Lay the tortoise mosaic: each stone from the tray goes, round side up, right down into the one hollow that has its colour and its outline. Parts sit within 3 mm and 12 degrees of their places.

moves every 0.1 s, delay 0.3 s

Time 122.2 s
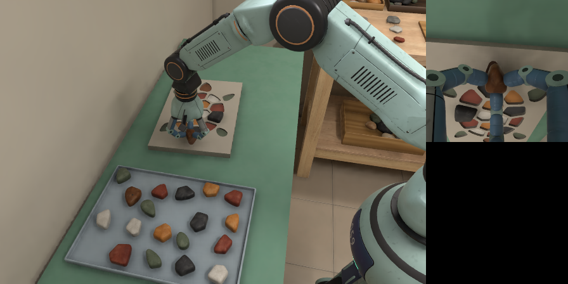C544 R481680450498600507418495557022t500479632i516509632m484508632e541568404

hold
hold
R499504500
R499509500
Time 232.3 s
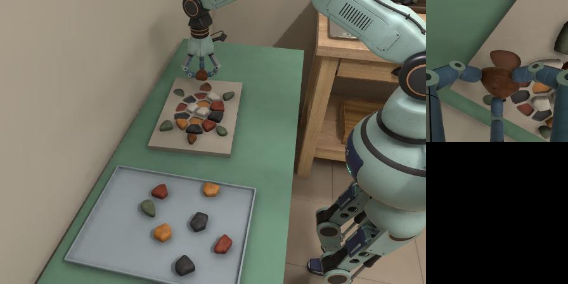C544 R489674521500600501501501400045t500470633i526515633m473516633e555574477

R502518499
R500514500
R500510500
R500506500
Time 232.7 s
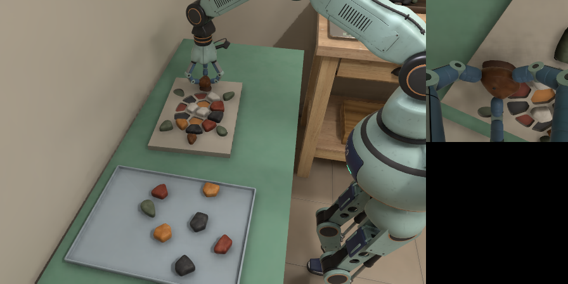C544 R492681520501600500498500400045t500470633i526515633m473516633e555575477

R500504500
hold
R500501500t500508496i484494491
hold
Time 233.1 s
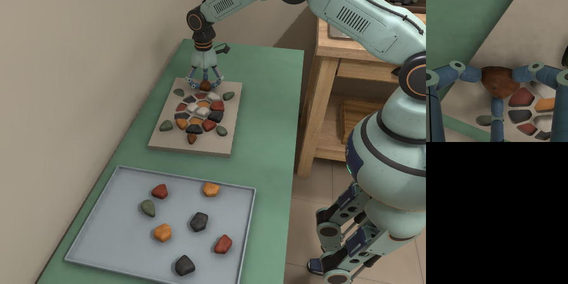C544 R492685520501600500498500400045t500470633i526515634m473516633e554578478

hold
Rt500504498i491497496m508496496
R500502500t500500501i499500500m501500500
R500501500t500498500i502501500m498501503
R500500500t500497500m498501504
R500498500
R500494499i502501500
R500486497500501500500t500499500m501500499
R500480493500503500500m502499496
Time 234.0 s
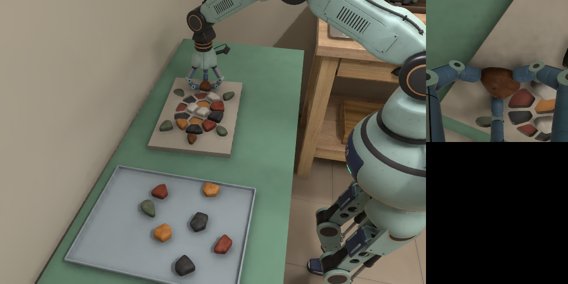C544 R492685520501600500498500400047t500469633i526515634m472517634e554578478

R501479478500508500500t500501500
R502482461500513500500t500501500i499500499
R502486444500519500500
R503490434500523500500m499500500
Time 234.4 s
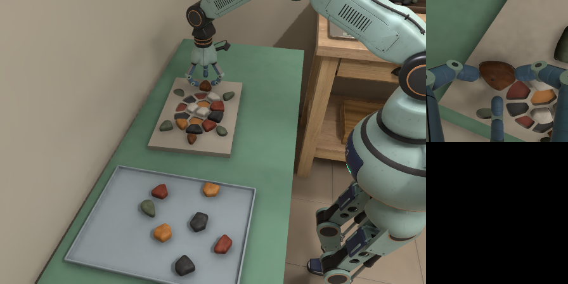C544 R492680519501600500496500400050t500467633i529516634m472517635e555574477

R503495431500524500500
R503498429500524500500
R503499429500524500500
R503499430500525500500
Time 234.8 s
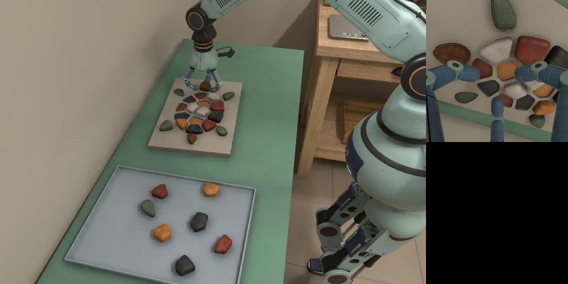C544 R493674497500600500470501405048t500468633i528516633m473516633e556561464

R503500430499525500500
R503500430499524500500
R503500429500525500500
R503501430500525500500
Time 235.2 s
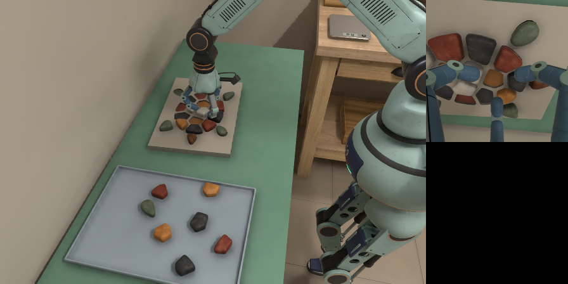C544 R493673466500600501438501422049t500468633i528516633m472516633e557553448

R503503429499525500500
R502506431499524501500
R502511437499522501500
R502514447499519500500
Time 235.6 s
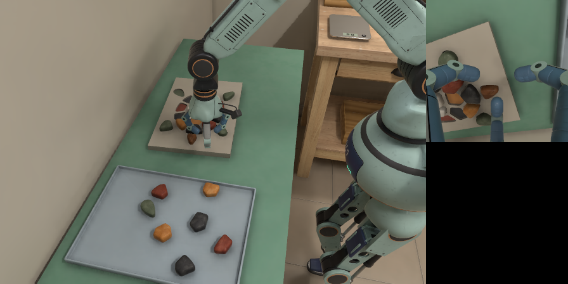C544 R494673435500600502413501450049t500468633i528516633m472516633e557550433

R501513465499513500500
R501511481499506500500
R500506493499502500500
hold
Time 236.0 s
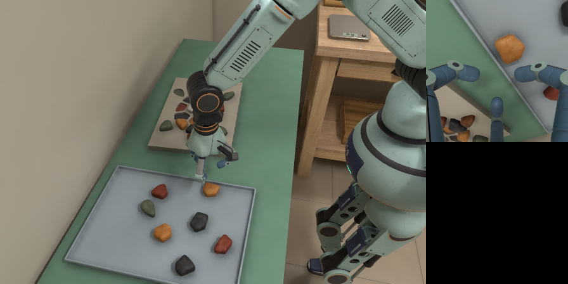C544 R495677408500600501402500480049t500468633i528516633m472516633e556553419

hold
hold
hold
R504502499t500498502i503501504m497502504
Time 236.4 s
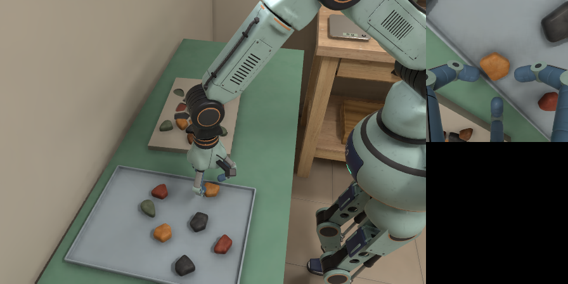C544 R495680403500600501401500486049t500468633i528516633m472516633e554555417

R507506497500501500500t500497504
R505511497m498501503
R501515499
R500513500
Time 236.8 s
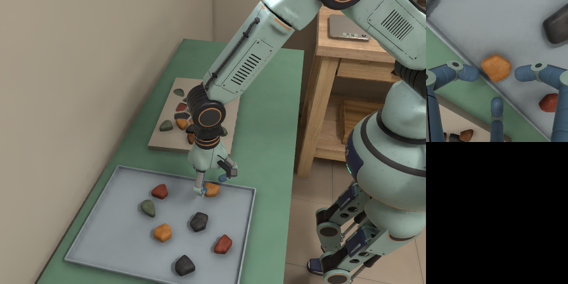C544 R496681402500600501401500486052t500467634i529517635m470517635e555555417

R500509500
R500505500
hold
hold
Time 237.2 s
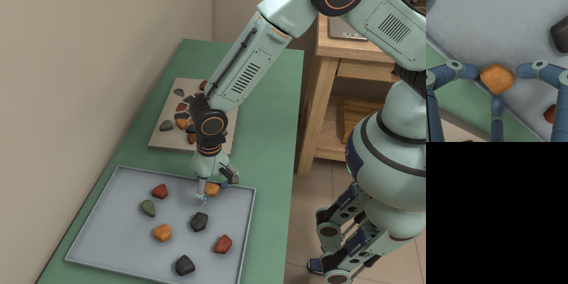C544 R497686402500600501401500487055t500465637i531518637m469518637e553557416

Rt500506496i496498496m504497497
hold
Ri496498496
Ri496498499m503499499
Rt500500499i496497499m505497499
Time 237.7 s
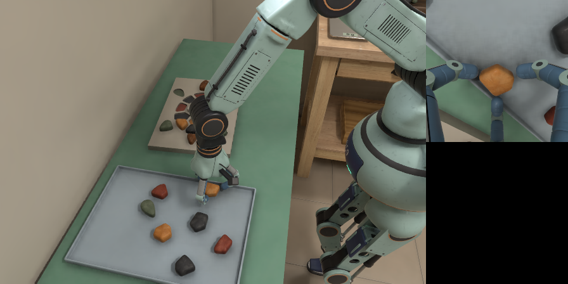C544 R497687402500600501401500487052t500466636i530517636m471517636e552558416

Rt500500499i496497500
Rt500497501i499500499m501499499
Rt500501501i495498498m504498498
R501500500t500501500
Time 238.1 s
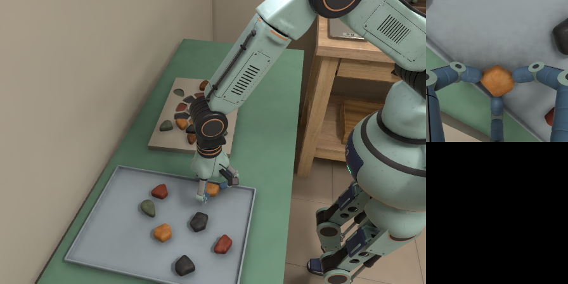C544 R497687402500600501401500487042t500470633i525515633m475514633e552558416

R501499500t500503498m505498498
R500496500i495498498
R500493500i494497497m506497497
R500488500t500503499m507497497
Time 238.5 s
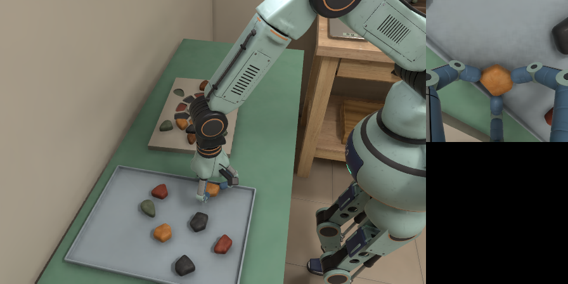C544 R497687402500600501401500487041t500470634i524513632m476513632e552558416

R500484500t500504499i493496497m508496497
R500483502t500504498i492496496m508496496
R499485505t500505498i491496496m509496496
R499490505t500506497i490496495m510495494
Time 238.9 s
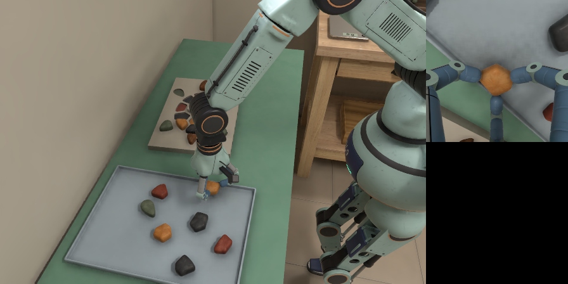C544 R497684402500600501401500487040t500470633i524513632m476513632e554556416

hold
R500499500t500507497i489495494m511494494
Ri488495494
hold
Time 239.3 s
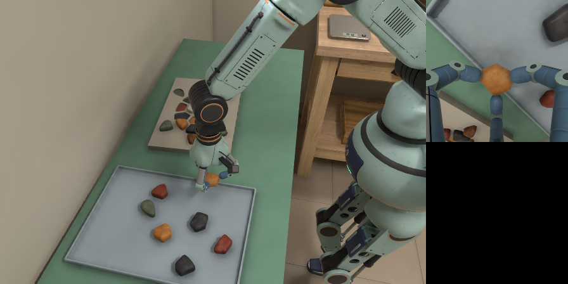C544 R497678403500600500401500487040t500470633i524513632m476513633e556553417

R500496502
R499489506
R497487518500501500500
R494491534500502500500
R491496549500503500500
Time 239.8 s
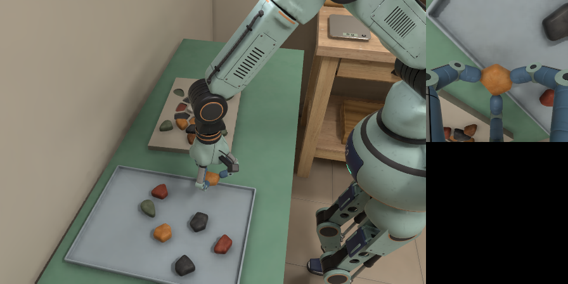C544 R497677403500600501401500487040t500470633i524513632m476513633e557552418

R489498560500503500500m512494493
R489499566500504500500
R489500567500504500500
R488501567500504501500
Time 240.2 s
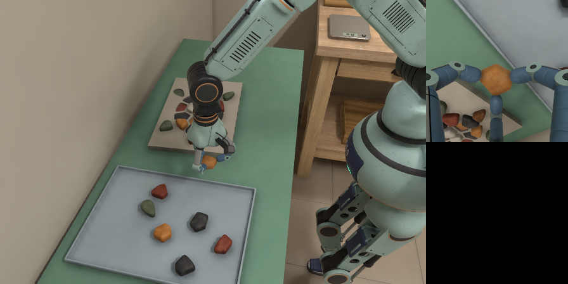C544 R494673417500600500401500489040t500470633i524513632m476513633e557550425

R487501566501503501500
R489504562501503500500
R490509555501503500500
R493511542501503500500
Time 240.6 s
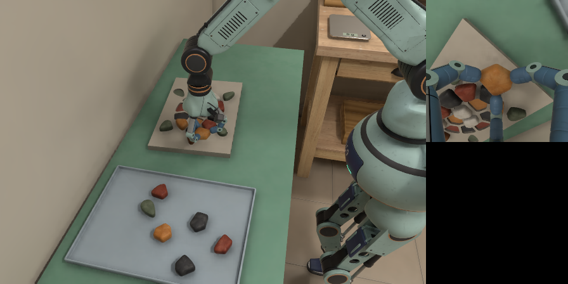C544 R490673446499600499400499495040t500470633i524513632m476513633e556553439

R496510523
R498506509
hold
hold
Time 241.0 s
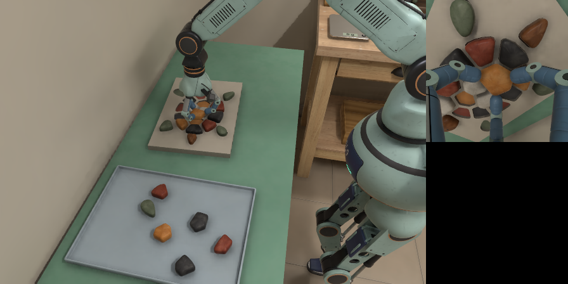C544 R486676470500600500400500500040t500470633i524513632m476512633e553560451

R500500500
hold
R499504500
R496511501500499501500
R496514501
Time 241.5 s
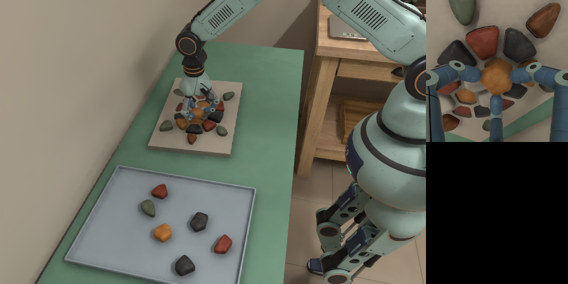C544 R486678472500600501400500500040t500470633i524513632m476512633e552561452

R498513501m513495492
R500509500
R500505500
R500503500
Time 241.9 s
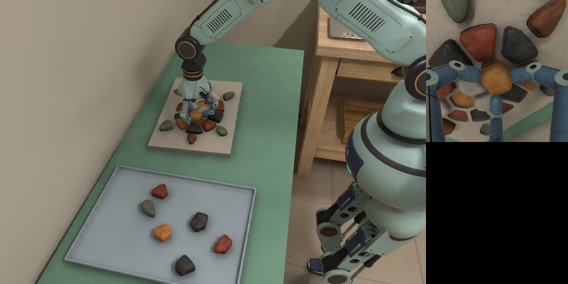C544 R484682473499600501400499499040t500470633i524513632m476512633e550564453

hold
hold
R500501500499500500500t500505498i491496495m510496495
Rt500502500i497499499m503498499
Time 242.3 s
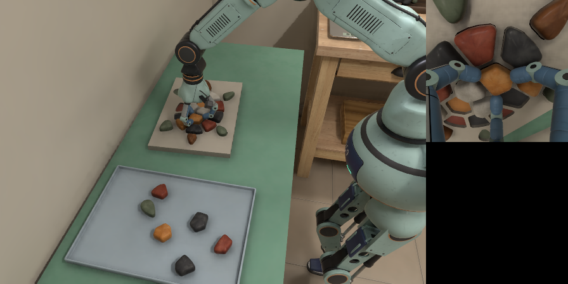C544 R484684473499600501400499499040t500470633i524513632m476513632e549566453

Rt500499501i501501500m499500500
R500499500t500497504i503501500m497501500
R500497500
R500495500i502501500
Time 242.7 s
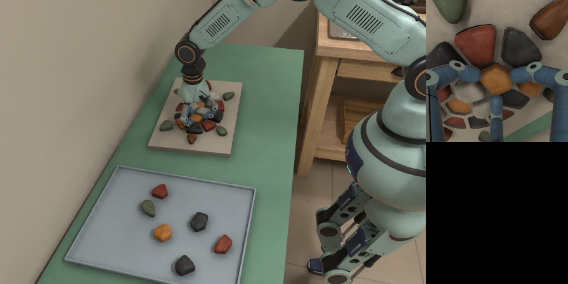C544 R484685473499600500400499499040t500470633i524513632m476513633e549566454

R501488498t500500499i502501500m498502500
R502481493500499500500t500502497i502502501m498502501
R504480479500497500500t500501497i502502501m498502501
R507484464500496500500
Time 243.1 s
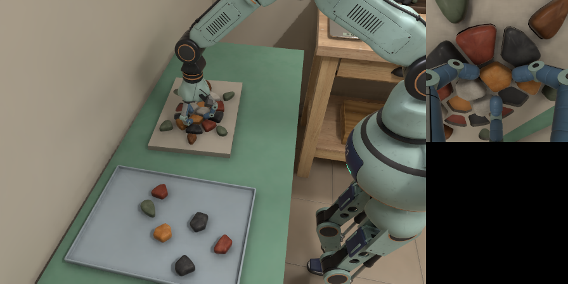C544 R484683472499600500400499499046t500467637i527514632m474514633e550565453

R511488448500495500500
R513492437500493499500t500499500
R514495433500492499500m500501500
R514498432500493500500
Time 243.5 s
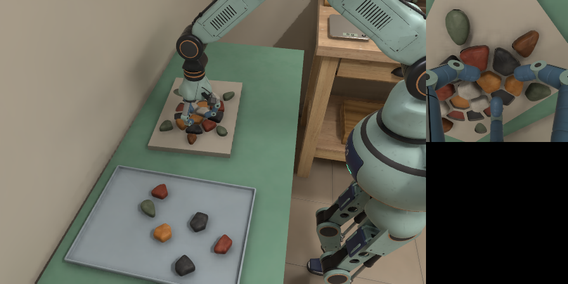C544 R486675461498600500400498495048t500468634i528516633m472516633e553558448

R514500432500493500500
R514500433500492499500
R514500432499492499500
R514500431499493500500
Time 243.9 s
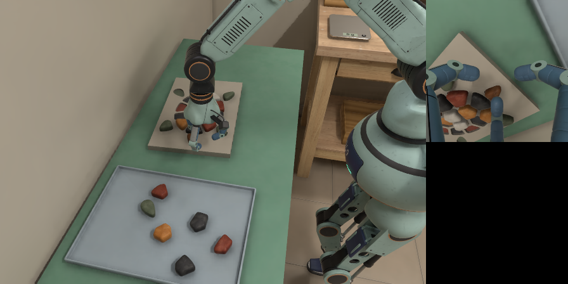C544 R492673432498600501401499484049t500467634i529516633m472516633e556551434

R514500432499493500500
R514501432499493500500
R514503432500492499500
R514506433500492499500
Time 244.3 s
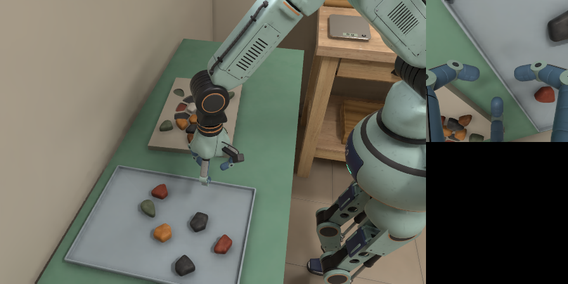C544 R498673402499600501404499473049t500467634i529516633m472516633e559550419

R512511439499493500500
R510514449499495500500
R507513467499497500500
R503510483499498500500
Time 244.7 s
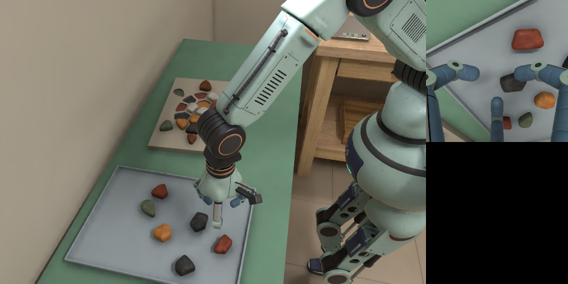C544 R503675372499600501408500462049t500467634i529516633m472516633e560553404

R501505494
R500502499
hold
hold
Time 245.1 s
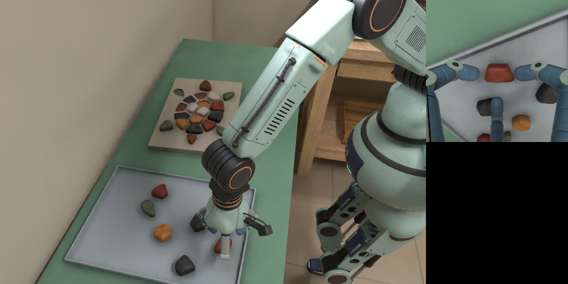C544 R506680360499600501409500458049t500467634i529516633m472516633e560558394

hold
hold
R498509501t500502499i497499499m502499499
R497517501t500504498i494497498m505497498
R498517501t500502499i498499499m502499499
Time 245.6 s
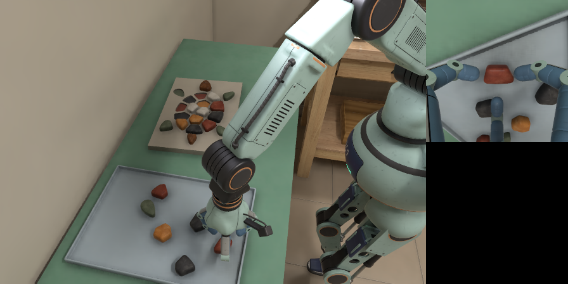C544 R506681360499600500409500458049t500467634i529516633m472516633e560558394

R499511500t500504498i495497497m505497497
R500506500t500499500i502501500m498501500
Rm498501501
Ri503502502
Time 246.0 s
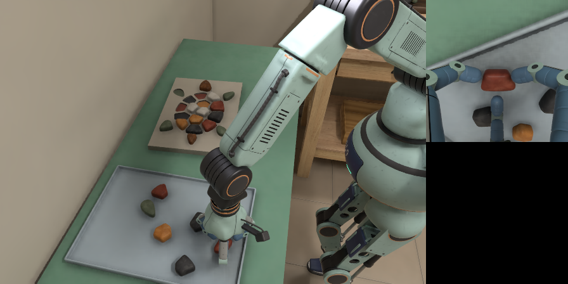C544 R505686360500600500409500458043t500470632i525514632m475515632e558562393

hold
Rt500503500i496498500m504497500
Ri496498500
Ri496498500m504497500
Rt500505500i496498500m504498500
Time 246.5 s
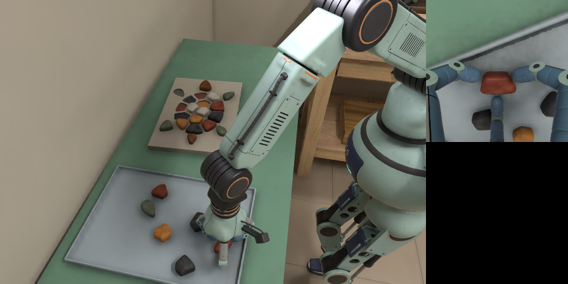C544 R505687360499600500409500458045t500469632i527515633m474515633e557563393

Ri496498500m504498500
Rt500504500i496497500m504498500
Rt500499500i500499500m501500500
Rt500501499i497498498m503499498
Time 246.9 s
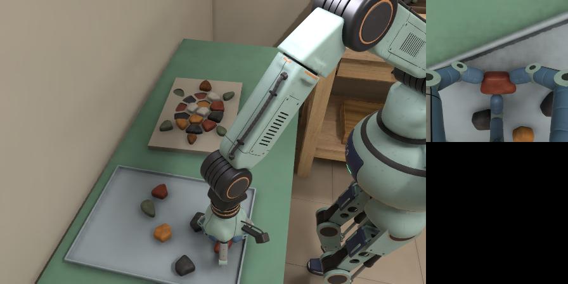C544 R505687360499600500409500458036t500473632i522513633m478512633e557563393

Rt500502498i495497497m504497497
R500500500
R501498500t500504499i495497498m504497498
R500494500m505497498
R500490500m505498498
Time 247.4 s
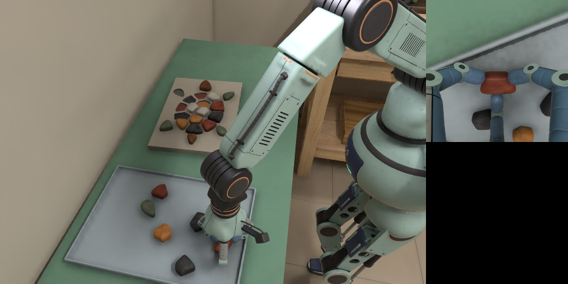C544 R505687360499600500409500458032t500475632i521512632m480511632e557563393

R500486500
R500484501t500504498
R499484503i494497497m505496497
R499487505t500505497i494496496m506496496
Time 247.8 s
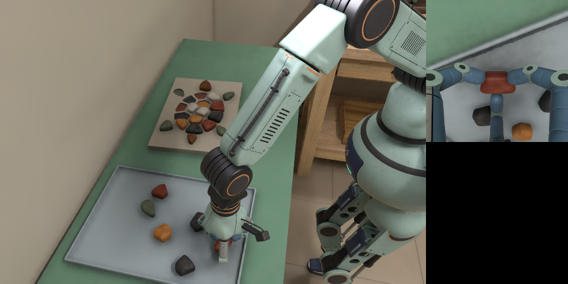C544 R505685360499600500409499458031t500475633i520512633m480511633e558561394

R499492503i493496496
hold
R500500500
hold
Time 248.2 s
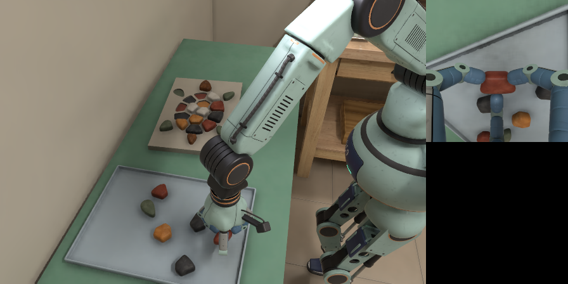C544 R505679361499600500409499458031t500475633i520512633m480511633e560557396

R500499501
R499493504
R497487511500499500500
R493488527500498500500
R489493543500497500500i495496497m505496497
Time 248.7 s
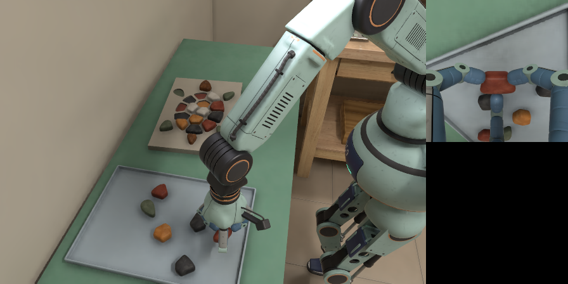C544 R505678362499600500409500458031t500475633i520512633m480511632e560557396

R485497556500496500500t500504498i496497498m504497498
R483499563500496500500
R482500567500496500500
R482500568501496500500i495496497m505496497
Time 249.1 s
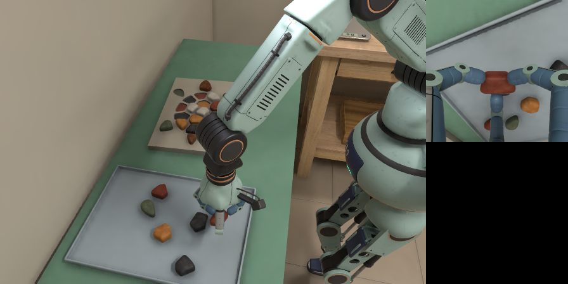C544 R503674370499600500410499456031t500475633i520512633m480511632e561553403

R483500567501496500500t500505497i494496496m506496496
R483500567501495500500m506495496
R482499567501495500500
R482499567501496500500
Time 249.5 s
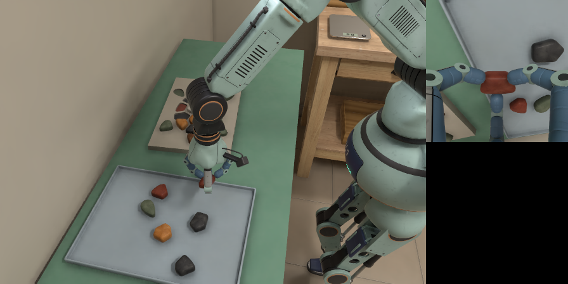C544 R495673401499600500414499450031t500475633i520512633m480511633e558551417

R482500567501496500500
R482501567501495500500
R481500567501495501500
R481500568501496501500
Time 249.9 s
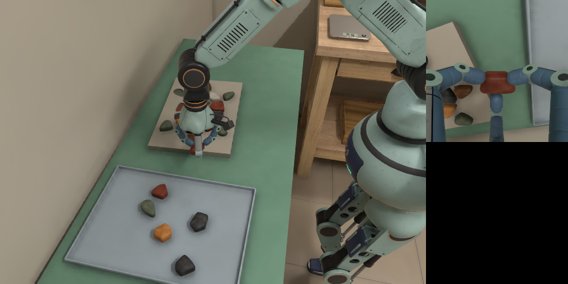C544 R488673427499600500417499444031t500475633i520512632m480511633e554553431

R482500567501496500500
R482502566501496500500
R484507559501496501500
R487511550501497501500
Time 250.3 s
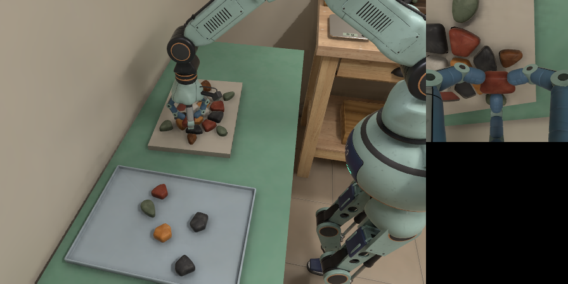C544 R480673460499600500421499438031t500475633i520511632m480511633e551560446

R491511533501498501500
R495509517
R498504506
R499501501500500500500
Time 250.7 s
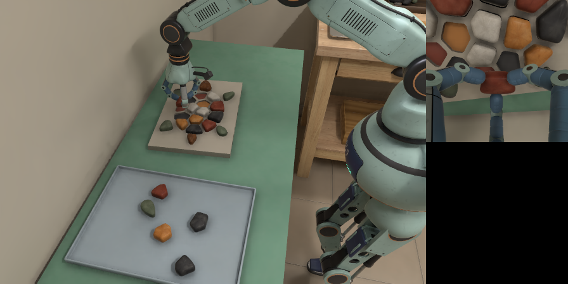C544 R474676486499600501425500434031t500475633i520511632m480511633e547572459

hold
hold
R500509499
R500518499500500501500
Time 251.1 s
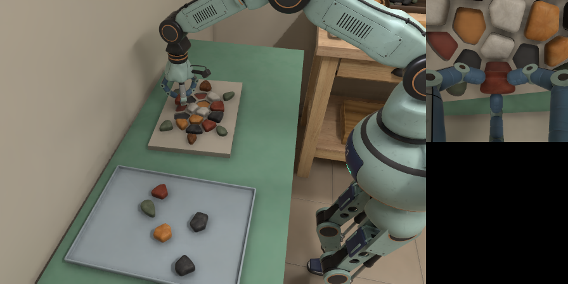C544 R473678491499600501426500433031t500475633i520511632m480511633e546576462

R500518499
R500512500i496496498m505497497
R500507500t500504498i497497499m504497498
R500504500
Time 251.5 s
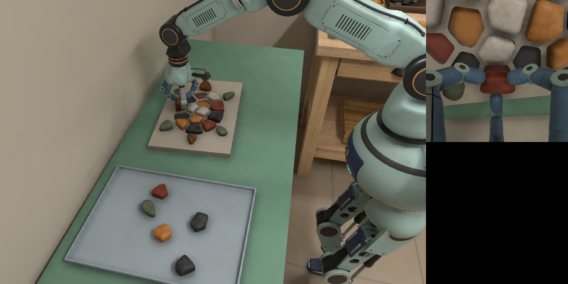C544 R473681490499600501426500433031t500475633i520511632m480511633e545578462

Ri496497498
hold
Rt500505497i495496497m505496497
Rm506496497
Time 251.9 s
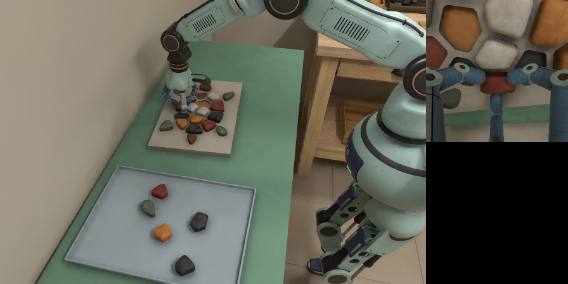C544 R473685490498600501426499433031t500475633i520511633m480511633e545580462

Rt500504498i496497498m505497498
R500502500t500502499i499499499m502499499
Rt500499500i501501500m499501500
Rt500497500i503502500m497502500
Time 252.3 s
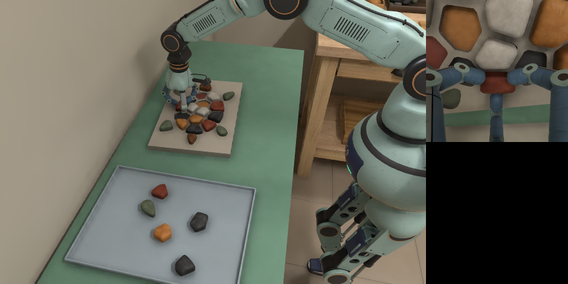C544 R473686490498600501426499433031t500475632i520511633m480511633e545580462

R500500500t500494501i505503501m495503500
R500498500t500493500i507504500m493504500
R500494500t500497500i504503500m495503500
R500487498
R499481494500501500500m500501500
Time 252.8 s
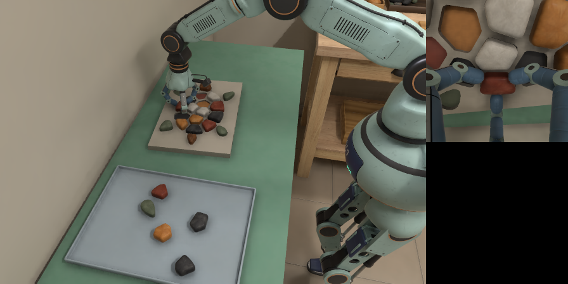C544 R473686490498600501426499433037t500472633i523513633m478512633e545580462

R497481483500504500500
R495484470500506500500
R493487455500508499500
R492490444500510499500
